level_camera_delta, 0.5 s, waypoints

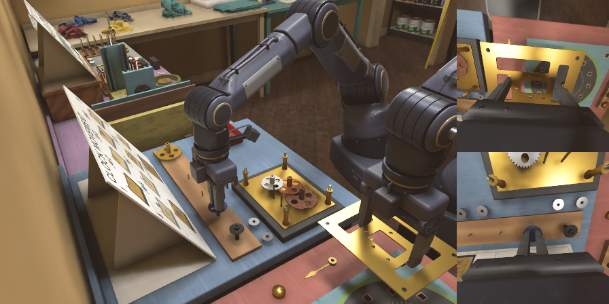R -51 501 567, 0 100 0, 49 0 -87, 11. L 240 449 400, 0 100 0, 50 0 -87, 88. Base. Camera 553, -3 55 83, 100 5 0

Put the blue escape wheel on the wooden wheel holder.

R500506500500500500515 L500499500500500500490 B500500500
